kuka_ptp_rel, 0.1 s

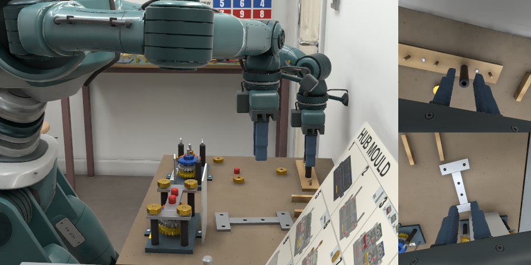R joints 94 48 -100 110 -90 82 -115, 428 -189 151, 0 0 -100, -5 -100 0, 20. L joints 80 3 -98 45 -92 77 -146, 584 39 54, 1 0 -100, -16 -99 0, 30. Torso joints 391. Base. Camera 248 -1188 485, 6 96 -28, 100 -7 -1

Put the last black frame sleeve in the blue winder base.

L: GRIP(1.9)
